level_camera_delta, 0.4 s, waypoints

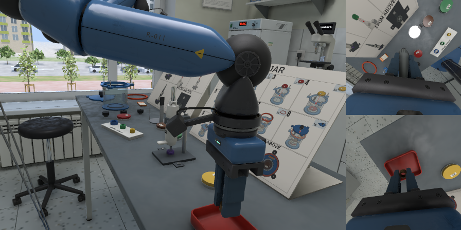R 100 242 348, 2 100 0, -24 1 97, 19. L -101 40 1020, 16 98 7, -49 14 -86, 25. Base. Camera 304, 1 27 96, 100 -5 0

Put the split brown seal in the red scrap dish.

R500518500500500501481 L500500500500500500476 B500500500
